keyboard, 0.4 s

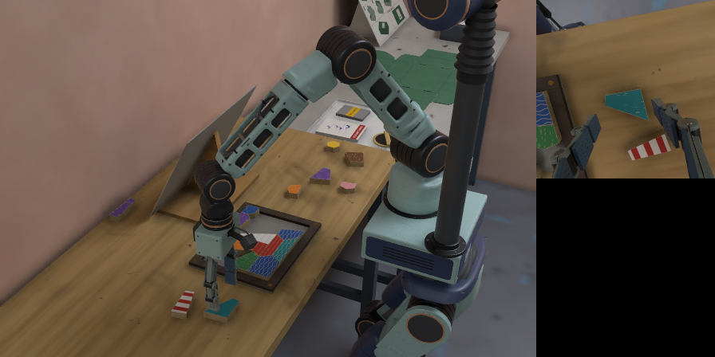R -108 1020 1157, 1 100 1, -37 1 -93, 78. Base. Camera 1086, 0 54 84, 100 1 0

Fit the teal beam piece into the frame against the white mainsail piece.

> d3 f9 s2
